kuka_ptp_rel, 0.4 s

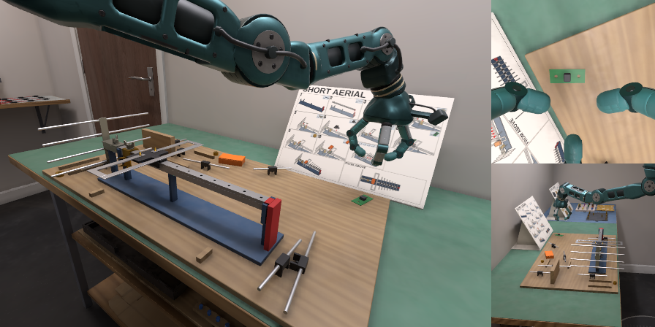R joints 27 67 35 -16 -66 -156, 651 -326 125, 0 0 -100, -64 76 0, 48, tips 0 -32 136, 28 16 136, -28 16 137. Torso joints 597. Base. Camera 46 -362 315, 78 50 -38, 56 -83 5

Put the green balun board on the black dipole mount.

PTP_REL {A1 -0.03, A2 0.04, A3 -0.14, A4 -0.04, A5 0.08, A6 0.06}
GRIP(48.1)
SET_torso({t1 -35.4})
